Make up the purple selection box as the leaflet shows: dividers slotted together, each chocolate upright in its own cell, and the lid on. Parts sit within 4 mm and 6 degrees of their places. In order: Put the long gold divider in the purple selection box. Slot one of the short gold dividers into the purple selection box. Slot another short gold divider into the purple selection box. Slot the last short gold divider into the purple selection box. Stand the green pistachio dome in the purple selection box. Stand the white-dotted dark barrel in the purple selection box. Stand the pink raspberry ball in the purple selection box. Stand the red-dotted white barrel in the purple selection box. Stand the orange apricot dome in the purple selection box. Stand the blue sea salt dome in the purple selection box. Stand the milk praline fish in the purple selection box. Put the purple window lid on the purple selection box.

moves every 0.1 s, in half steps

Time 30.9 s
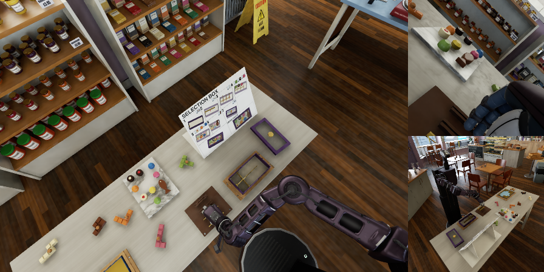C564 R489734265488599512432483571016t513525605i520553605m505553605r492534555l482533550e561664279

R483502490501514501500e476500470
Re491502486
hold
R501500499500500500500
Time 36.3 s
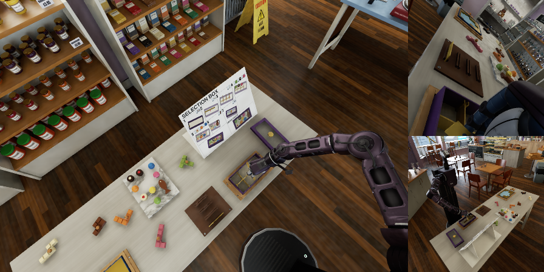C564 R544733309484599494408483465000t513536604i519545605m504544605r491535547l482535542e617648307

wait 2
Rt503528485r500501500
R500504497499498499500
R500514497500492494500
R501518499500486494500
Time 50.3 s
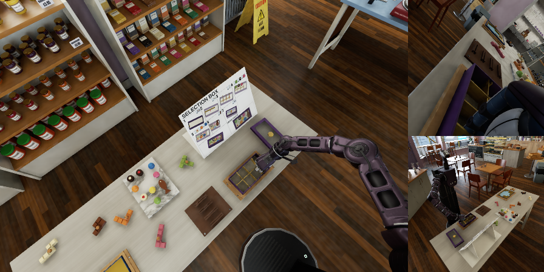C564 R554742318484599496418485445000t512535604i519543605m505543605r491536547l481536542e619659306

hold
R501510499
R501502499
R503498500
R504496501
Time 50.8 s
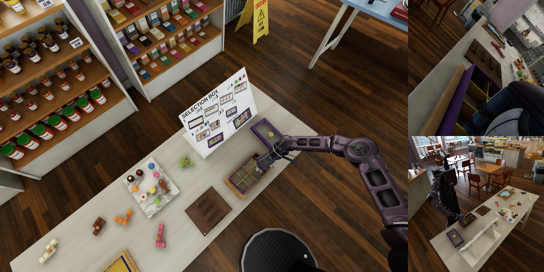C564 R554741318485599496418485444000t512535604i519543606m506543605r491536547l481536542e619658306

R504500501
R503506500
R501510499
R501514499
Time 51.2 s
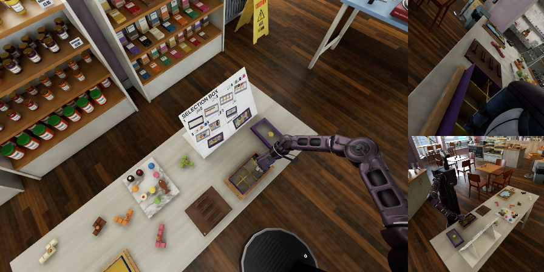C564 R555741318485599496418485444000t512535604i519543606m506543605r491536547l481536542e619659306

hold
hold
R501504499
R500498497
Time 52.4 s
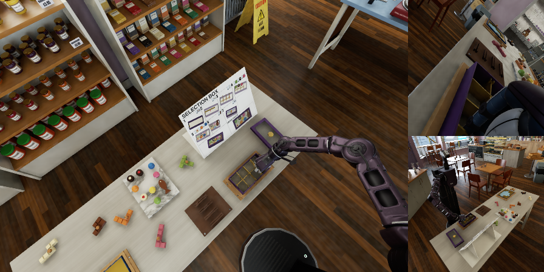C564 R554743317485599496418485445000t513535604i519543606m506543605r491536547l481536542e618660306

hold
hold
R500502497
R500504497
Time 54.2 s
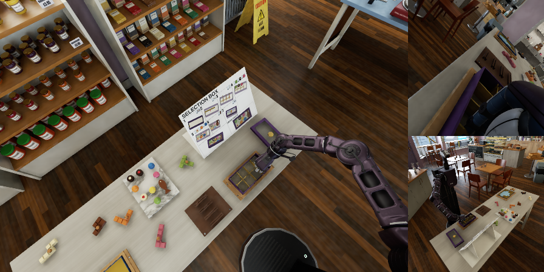C564 R554744318486599494426485434000t513535604i519544606m505543605r491536547l481536542e615662306

Rt501500500i500499500m500499500
Rt500498500i500502500m500502500
Rt500496500i500504500m500504500
Rt500492500i500506499m500509500r500500501l500500501
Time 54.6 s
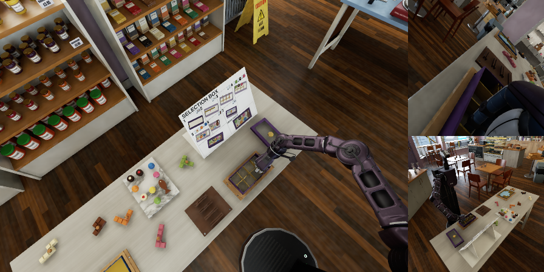C564 R554744318486599494426485434001t513532604i519546606m505545605r491536547l481536542e615662306

Rt500492500i500509500m500509500r500498505l501498503
Rt500496500i500506500m500505500r500499504l501497504
Rl500499503
R500490497r500500502l500500502
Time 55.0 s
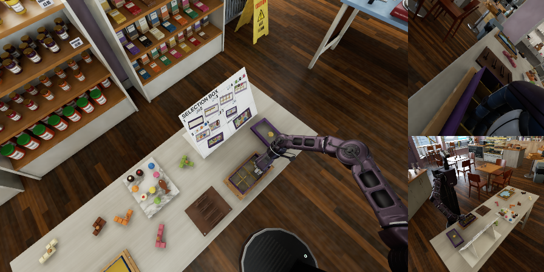C564 R554744318486599494426485434016t513525604i519554606m505553605r491534551l482533546e615662306

R500478497
R501462499i500499500r500500502l500500501
R501448499l500500501
R500446497r500500502l500500501
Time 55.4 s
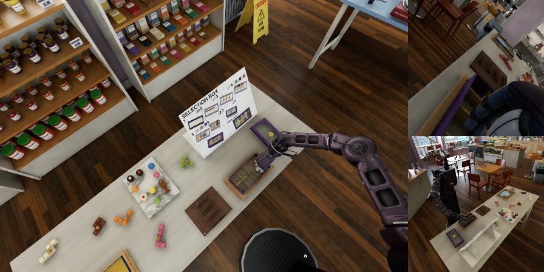C564 R554736318486599494426485434015t513525604i519553606m505553605r491534553l481533548e617657306

R500452497l501500501
R500466497r500500502l501500501
R500482497
Rl500500501
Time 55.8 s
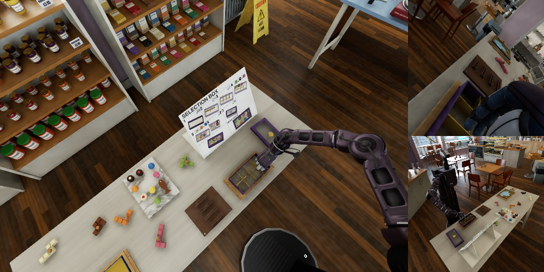C564 R554731318486599494426485434015t513525604i519553606m505553605r491534555l482533549e619652307

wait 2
Rt503501500i501504500m500501500
Rt522511498i502517501m500511504r500498505l500500501
Rt538526487i503547492m500538503r499507529l500500514
Rt537540474i502553484m499561490r496543545l493518534
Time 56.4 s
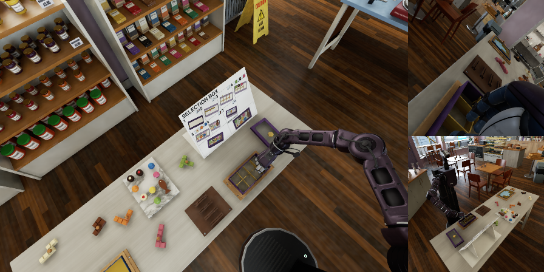C564 R554731318486599494426485434019t527531604i521565607m506561608r491533559l482533551e619652307

Rt517546465i501545476m498554482r494580525l486554530
Rt498538468m498531483r496573499l482564508
Rt489522482m499512491l491549488
Rt492507495i499500501m500503498l498520487
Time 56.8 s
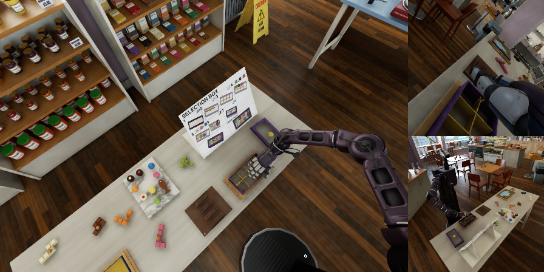C564 R554731318486599494426485434024t552584563i523619583m504623592r486613590l465596579e619652307

Rt497495505i494481516m499483510r500495503l501504496
Rt496483510i492454525m499443513r501462514l502484509
Rt488472510i493434518m501421485r504428496l509449509
Rt477464502i498445506m502438462r505431465l514436485
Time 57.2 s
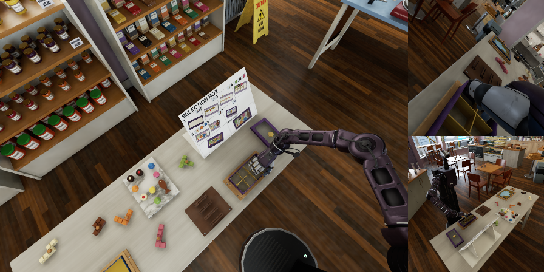C564 R554731318486599494426485434000t543570573i514575608m502564602r487572600l470578586e619652307

Rt477469495i500469498m503472464r504461459l511454468
Rt484479496m501494483l508485470
Rt492493496i500496499m500498494l503498486
Rt496498498i500497499m500500496r500500495l501500495
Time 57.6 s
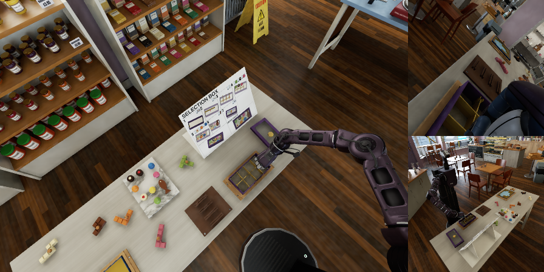C564 R554731318486599494426485434000t521539570i514543605m505536566r491533560l481533553e619652307

R492500490t499499499m500500497l500500497
R480502477497500500500t499499499i500498499
R467506462494500503500t498499499
R458508451492500503500i500499500
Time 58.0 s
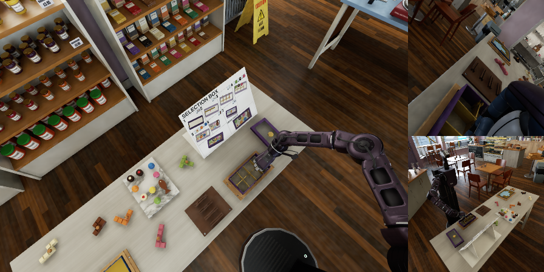C564 R552731316486599493426485434000t519538568i514540604m505536563r491533556l481533550e618653307

R452508446492500503500t499499499
R449508443492500503500
R449510443492500506500
R451510444492500506500
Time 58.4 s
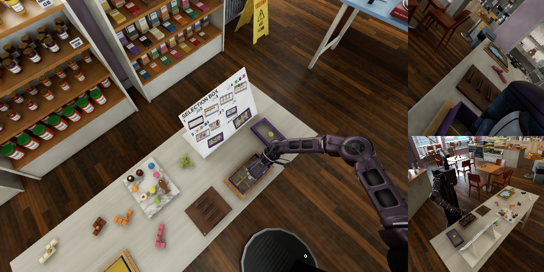C564 R541734304483598487427478436000t518537567i514540604m505536563r491533556l481533550e612656306

R461514454493500505500
R474522469
R488530484i500501500
R495530493499500501500
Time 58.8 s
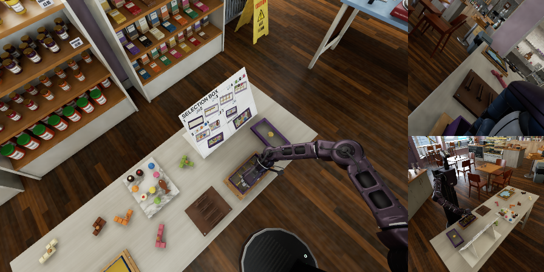C564 R536738298481597484427475436000t518537567i515539604m505536563r491533556l481533550e608660305

R500526497
R501520499i500501501
R501512499i500501500
R503506500i500501500
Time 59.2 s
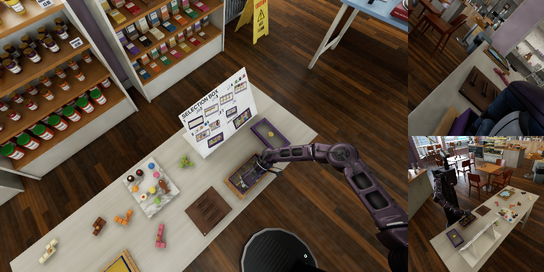C564 R536742298481597483427474436000t518537567i515539604m505536563r491533556l481533550e607664304

R504502501
R506500503
R506498503
R506498503
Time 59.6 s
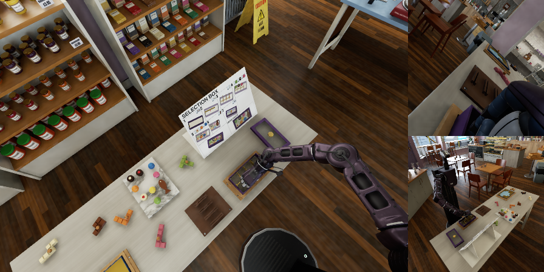C564 R537742299481597483427474437000t518537567i515540604m505536563r491533556l481533550e607664304

R504498501
hold
R501496499
R500492497
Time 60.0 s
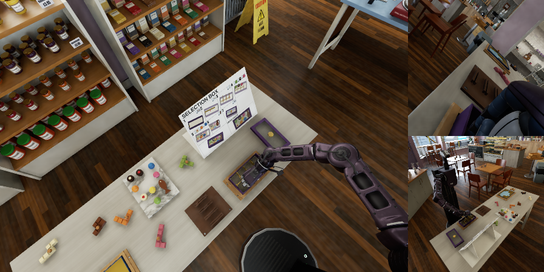C564 R537742299481597483427474437000t518537567i515540604m505536563r491533556l481533550e608664304

R500486497
R500482497
R500474497
R500464497
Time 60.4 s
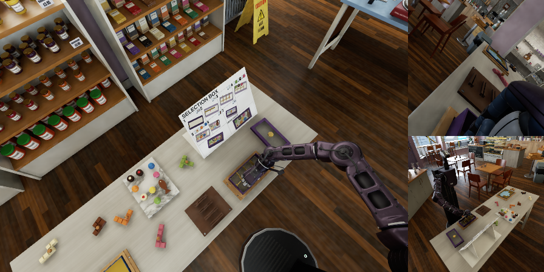C564 R537740299481597483427474437000t518537567i515540604m505536563r491533556l481533550e609662305

R500458497
R500458497
R500468497
R500482497
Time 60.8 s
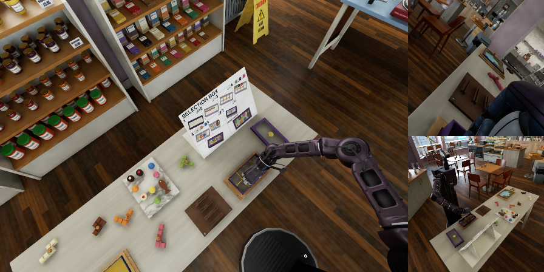C564 R537732299480597483427474437000t518537567i515540604m505536563r491533556l481533550e611656306

hold
hold
hold
R504492498504504501500
R507482498510506504500
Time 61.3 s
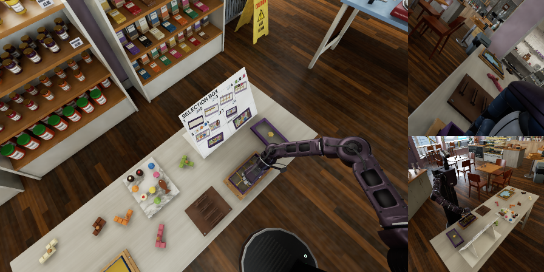C564 R537731299480597484427474437000t518537567i515540604m505536563r491533556l481533550e612656306

R513472498517510505500
R514468497520512508500
R514472497519512506500
R511478497514510505500
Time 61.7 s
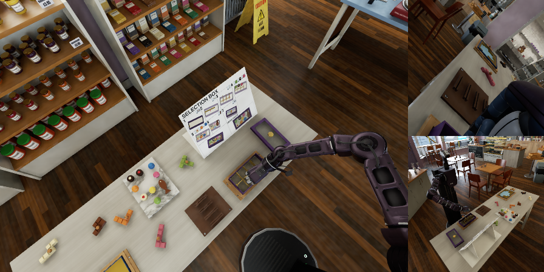C564 R540726299476597497423479440000t518537567i515540604m505536563r491533556l481533550e619649307

R504486498509506502500
hold
hold
hold
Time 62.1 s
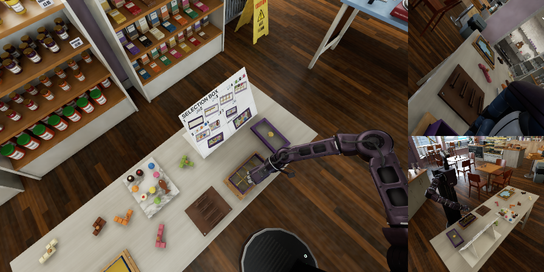C564 R540724300475597501422480441000t518537567i515540604m505536563r491533556l481533550e621647307

B502501501
B507506504
B515512507
B524519511
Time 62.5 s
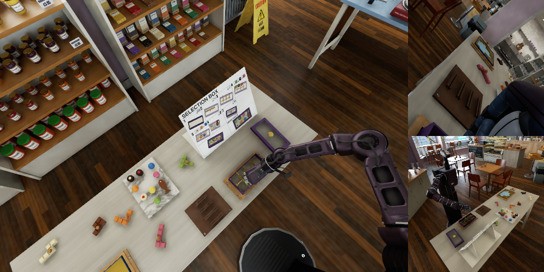C564 R534724299474597501423480440000t518537567i515540604m505536563r491533556l481533550e616647308

B532525515
B538530519
B544534522
B548539524
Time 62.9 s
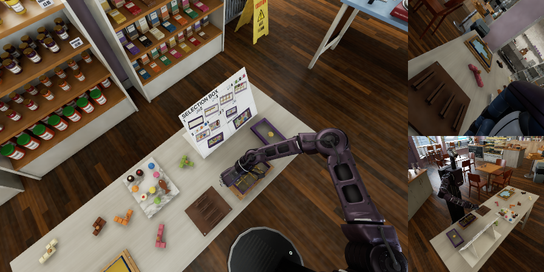C564 R507724297474597499426480435000t518537567i515540604m505536563r491533556l481533550e590647310

B552542525
R497500497 B554543526
B556544527
B555545527
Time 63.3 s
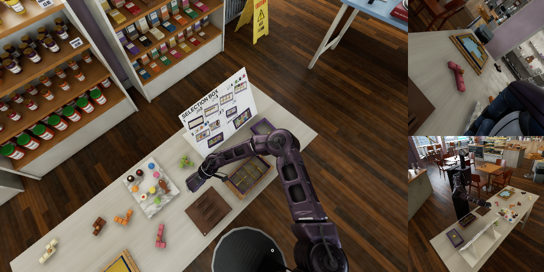C564 R469724291475597497431480430000t518537567i515540604m505536563r491533556l481533550e553647311

B553544527
B550541525
B547537523
B542532520
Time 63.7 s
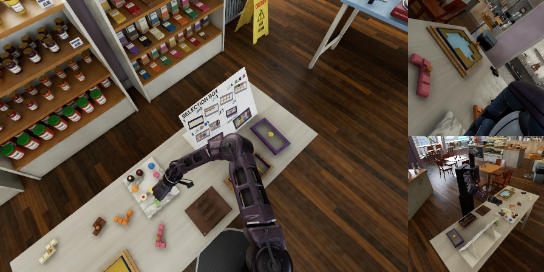C564 R436724283475597495437480425000t518537567i515540604m505536563r491533556l481533550e517647308

B535528518
B529523514
B521516510
B512509506
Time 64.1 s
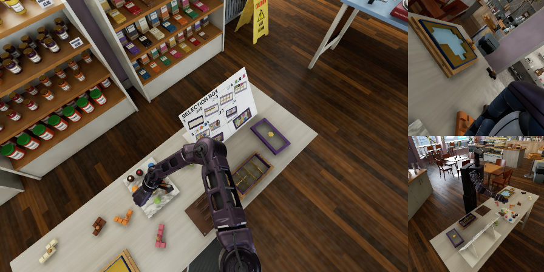C564 R418724278476597495439480423000t518537567i515540604m505536563r491533556l481533550e496647306

hold
hold
hold
hold
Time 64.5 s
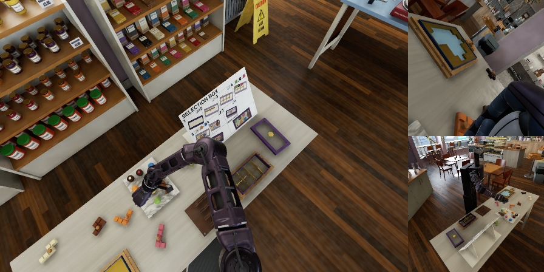C564 R419724278475597494440480423000t518537567i515540604m505536563r491533556l481533550e494647306

hold
E496501
E478508
E447520
